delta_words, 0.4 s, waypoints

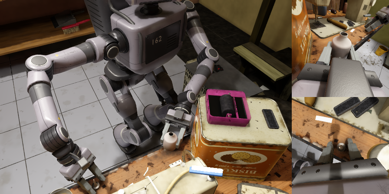R -165 736 343, 47 84 -25, -48 0 -88, 41. L 84 729 501, -39 15 -91, -92 0 39, 47. Camera 1530, 0 71 71, 100 1 0

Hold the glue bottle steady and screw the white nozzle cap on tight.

R down 3 tipaway 0 L down 1 tipaway 0 close 8
